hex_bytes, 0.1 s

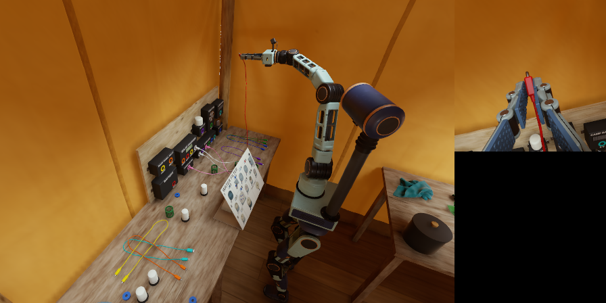R 120 403 1437, -91 14 40, 40 -1 91, 12. Base. Camera 1184, 3 61 79, 100 -5 0

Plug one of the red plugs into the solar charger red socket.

800800800800800800FFF8037F9800
